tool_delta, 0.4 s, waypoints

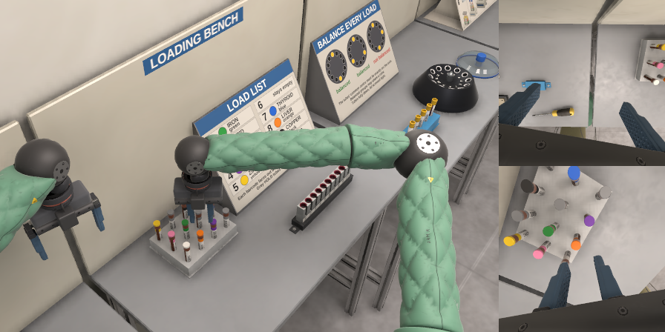R -116 963 807, 1 100 0, 100 -1 3, 33. L -355 814 625, 0 100 0, 80 0 60, 110. Camera 1142, 0 70 72, 100 0 0

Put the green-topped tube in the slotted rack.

R539456525501500576500 L500500500500500500500
